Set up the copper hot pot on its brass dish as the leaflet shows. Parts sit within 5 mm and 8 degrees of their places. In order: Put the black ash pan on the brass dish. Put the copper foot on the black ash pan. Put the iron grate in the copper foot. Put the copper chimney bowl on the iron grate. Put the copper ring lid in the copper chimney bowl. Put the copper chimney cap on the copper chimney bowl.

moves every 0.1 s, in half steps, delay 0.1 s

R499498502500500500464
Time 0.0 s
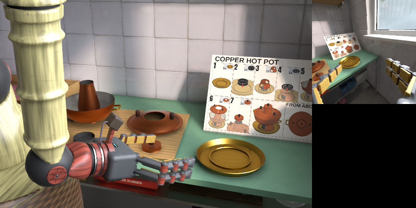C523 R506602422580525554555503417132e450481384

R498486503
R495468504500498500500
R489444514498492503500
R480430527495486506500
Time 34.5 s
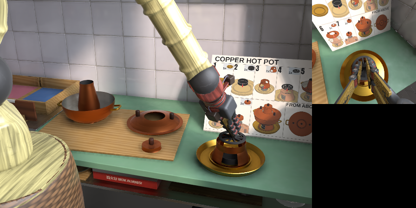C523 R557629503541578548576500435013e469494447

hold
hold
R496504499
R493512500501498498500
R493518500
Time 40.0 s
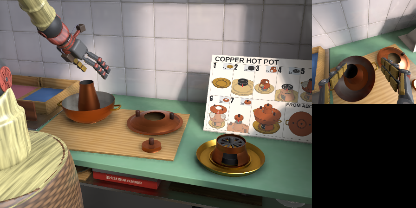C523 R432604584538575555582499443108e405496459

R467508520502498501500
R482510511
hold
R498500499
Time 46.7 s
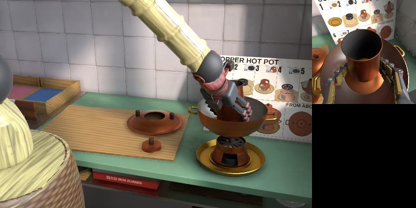C523 R557620504537574556583501444091e457501440

R497502498
hold
hold
hold
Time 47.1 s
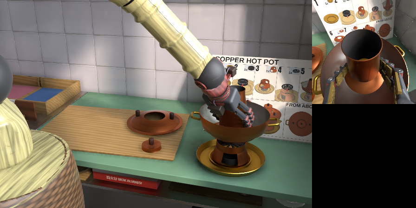C523 R558622504538574555582500443091e457502440

hold
R496490499
R493490500
R493490500
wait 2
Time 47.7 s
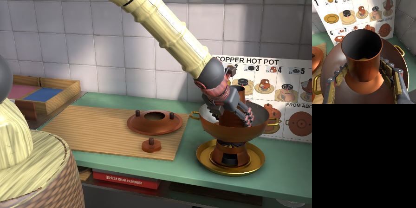C523 R557622504538574555582500443091e457502440

hold
R495500496
R495510496
R494518495500500500500
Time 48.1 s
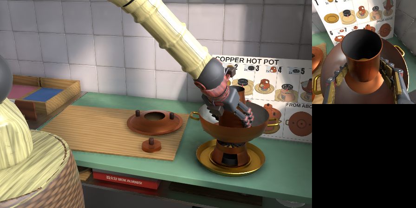C523 R557624504538574555583500444091e457503440

R495518496
R497514498
R497510498
R497504498
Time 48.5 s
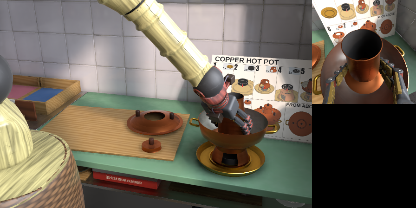C523 R557629504538574555583500444091e458507441

R495504496
R495502496
R497498498
R497496498500500500500
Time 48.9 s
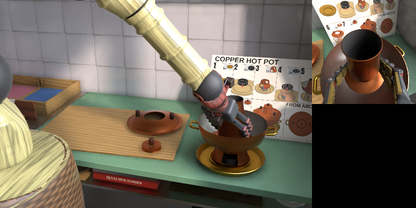C523 R557631504538574555583500444091e459508441

hold
hold
R497492498
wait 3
R498496499500500500517
hold
hold
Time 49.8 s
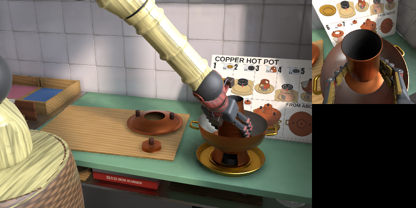C523 R557631504538574555583500444091e459508441

hold
hold
hold
hold
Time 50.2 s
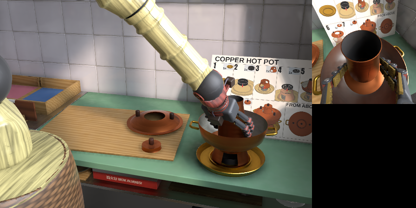C523 R557630504538574555583500444109e459508441

hold
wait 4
R496480499
R496456499
R498422499
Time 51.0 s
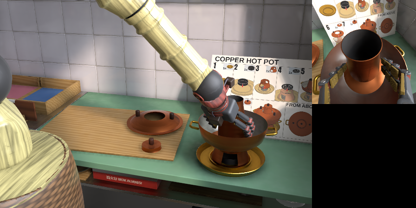C523 R557629504538574555582500443109e458505441

R498400499
R500384500
R496382502499498502460
R486396515499498502460
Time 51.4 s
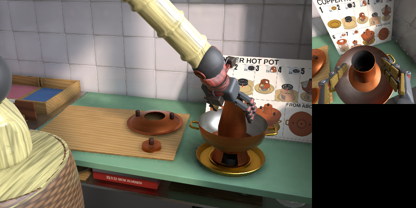C523 R557606504538574555582499443109e453491439

R473418532499496502460
R448452559500490500500
R431478578502486501500
R421504588502484501460
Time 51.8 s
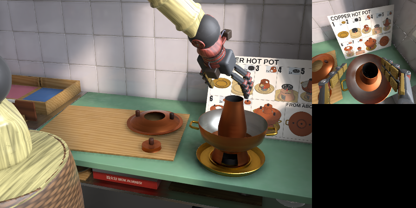C523 R550596512536574556585499447104e447483441

R421518588502484501460
R424528588500482500460
R425532586501482498460
R423540585503482500460
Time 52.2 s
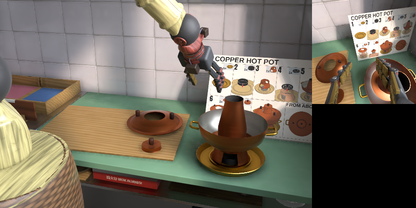C523 R535600531529575560590499457070e444485447

R423544582502482501500
R426548582502482501500
R428554579502482501500
R434562571503484500500
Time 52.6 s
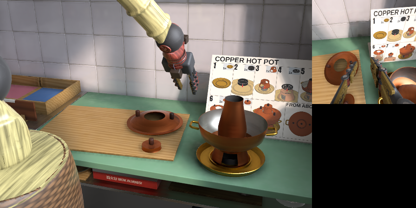C523 R520610548521575563595500468034e444492455

R441566561503486500500
R456562545
R472552527501496498500
R486538509501498498500
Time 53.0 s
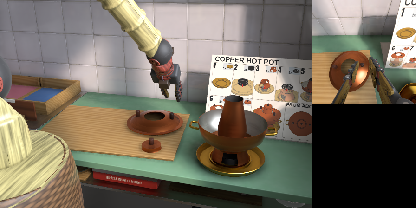C523 R510623559516574565597500475034e444502461

R493526500
R498512499
hold
R498496499500500500500
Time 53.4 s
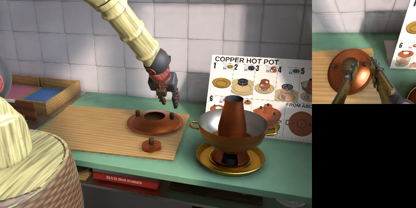C523 R509628560516574565597500476034e444505461

hold
hold
R502512507500498500500
R506530515
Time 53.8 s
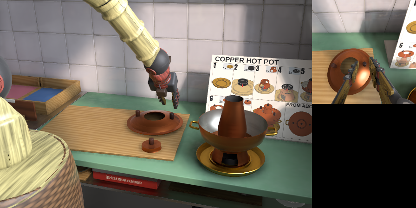C523 R509628560516574565597500476034e445506462

R508550523500498500500
R506554525500498500500
R503546520
R500534513501500498473
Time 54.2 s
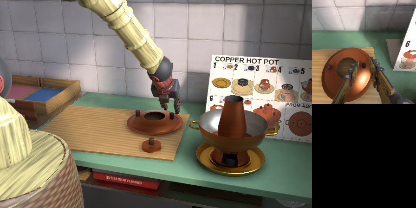C523 R511639565514575565598501478034e449514467

R500520507
R498514503
R498506503
R499500502
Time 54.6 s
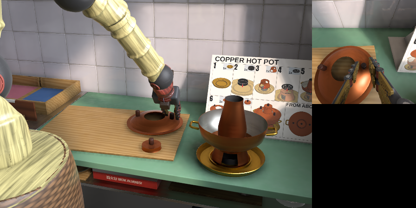C523 R511643567515574565598500478026e450519468

hold
hold
R498478499
R498456499
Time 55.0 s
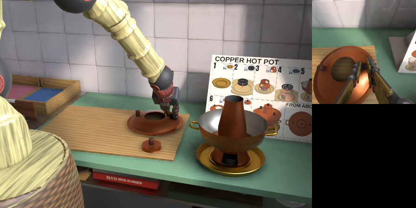C523 R511643567515574565598500478017e450518468

R502424497
R504402491
R513388482
R521384476
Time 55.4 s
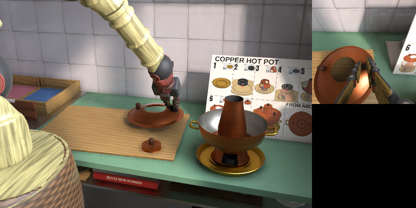C523 R512629566516574565597499478017e448505465

R534386465
R544392455
R552402444
R557412438502498501500
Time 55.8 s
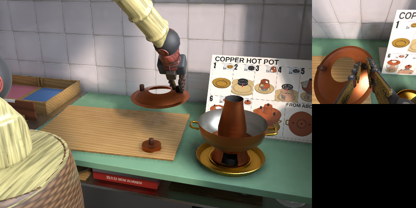C523 R520606557515574565598499478017e448490459

R563422430
R568428426
R572440421
R573446420
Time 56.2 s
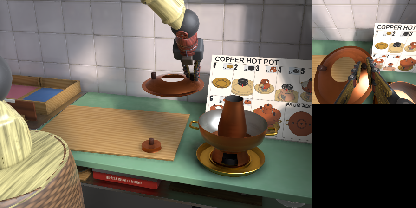C523 R532594545514574566598499479017e451483451

R575454417
R577456415
R578460413
R578464413
